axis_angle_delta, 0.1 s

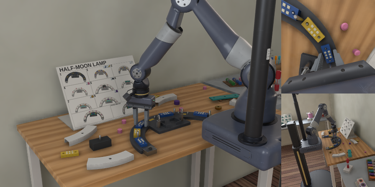R 421 263 28, -1 1 -100, 83 56 0, 35. Base. Camera -697 984 612, 80 -51 -32, -55 -84 -1

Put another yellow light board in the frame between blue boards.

position: 0.0 0.0 0.7; rotation: 0.89 -0.46 0.04 0.1
base: 0.0 0.0 0.0
